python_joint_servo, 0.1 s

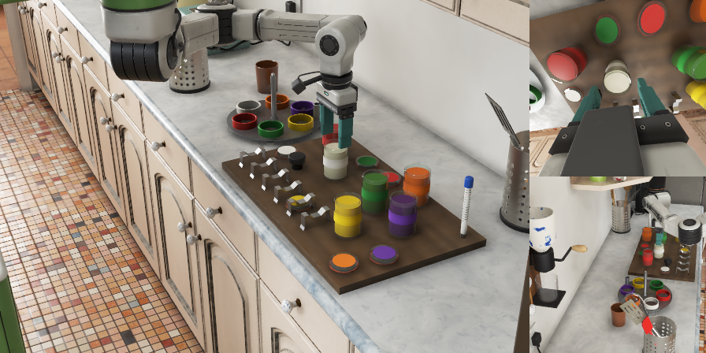R joints -52 79 88 109 -80 -95 -57, 741 -27 1021, 0 0 -100, 0 -100 0, 69. Torso joints 489. Base. Camera -70 -1427 1824, 36 79 -49, 90 -43 -3
arm.servo_j([-0.905, 1.386, 1.543, 1.910, -1.404, -1.657, -0.996])
arm.gripper.move(0.069)
torso.move(0.489)
base.move(0.000, 0.000, 0.000)

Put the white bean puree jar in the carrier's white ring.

arm.servo_j([-0.916, 1.343, 1.586, 1.904, -1.344, -1.626, -0.983])
